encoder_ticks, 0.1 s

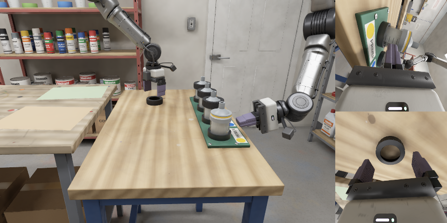R joints -35 50 -65 100 -21 -45 -40, -106 -290 921, 0 0 -100, 79 62 0, 94. L joints 0 15 -48 60 118 -50 -40, 240 -3 919, 0 -97 -26, 0 -26 97, 0. Torso joints 708. Base. Camera 870 -251 1210, -93 2 -37, 2 100 0
1649,2613,1311,3190,1809,1532,1597,94,2048,2214,1505,2729,3396,1481,1588,0,708,0,0,2048

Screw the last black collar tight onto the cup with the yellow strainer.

1669,2583,1309,3130,1813,1562,1593,94,2048,2214,1505,2729,3396,1481,1588,0,708,0,0,2048
